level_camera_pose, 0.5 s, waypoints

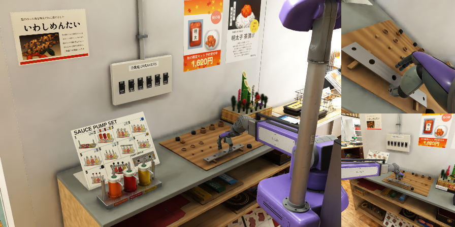R 302 881 1718, 0 100 0, -63 0 78, 53, tips 15 13 122, 24 81 123, 6 82 123, -9 31 78, -18 32 70. Base. Camera 925, 0 36 93, 100 0 0
R576720679500600500437500578053t500500500i500500500m500500500r500500500l500500500 B500500500

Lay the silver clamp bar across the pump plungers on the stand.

R576723679500600500437500578050t500502500i500496500m500497500r500500499
